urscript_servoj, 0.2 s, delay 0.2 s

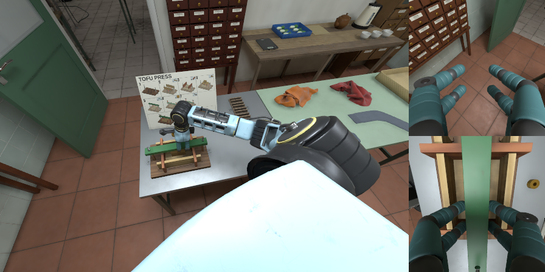R joints 22 36 -36 92 45 -85 59, 468 -233 115, 6 9 -99, 87 -50 0, 28, tips 19 -22 131, 19 23 131, -19 23 130, -19 -22 130. L joints -10 44 32 127 43 -76 103, 490 450 399, 78 11 -62, 14 -99 0, 34, tips 19 25 131, 19 -25 131, -19 -25 131, -19 25 131. Torso joints 869. Base. Head -42 55. Camera 105 -47 758, 42 -38 -82, -67 -74 0
servoj([0.3873, 0.6354, -0.6200, 1.5985, 0.7836, -1.4795, 1.0274]) # right
rq_move(190) # right
set_thumb([0.019, -0.022, 0.131]) # right
set_index([0.019, 0.023, 0.131]) # right
set_middle([-0.019, 0.023, 0.130]) # right
set_ring([-0.019, -0.022, 0.130]) # right
servoj([-0.1775, 0.7605, 0.5529, 2.2129, 0.7592, -1.3193, 1.8017]) # left
rq_move(178) # left
set_thumb([0.019, 0.025, 0.131]) # left
set_index([0.019, -0.025, 0.131]) # left
set_middle([-0.019, -0.025, 0.131]) # left
set_ring([-0.019, 0.025, 0.131]) # left
set_torso([0.869])
set_base([0.000, 0.000, 0.0000])
set_head([-0.7374, 0.9647])

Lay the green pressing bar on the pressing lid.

servoj([0.3987, 0.6549, -0.6008, 1.6483, 0.8064, -1.5291, 1.0438]) # right
rq_move(167) # right
set_thumb([0.019, -0.027, 0.131]) # right
set_index([0.019, 0.028, 0.131]) # right
set_middle([-0.019, 0.028, 0.130]) # right
set_ring([-0.019, -0.027, 0.130]) # right
servoj([-0.1789, 0.7599, 0.5557, 2.2147, 0.7604, -1.3203, 1.8011]) # left
set_index([0.019, -0.026, 0.131]) # left
set_middle([-0.019, -0.026, 0.131]) # left
set_ring([-0.019, 0.026, 0.131]) # left
set_base([0.000, 0.000, 0.0002])
set_head([-0.7357, 0.9646])
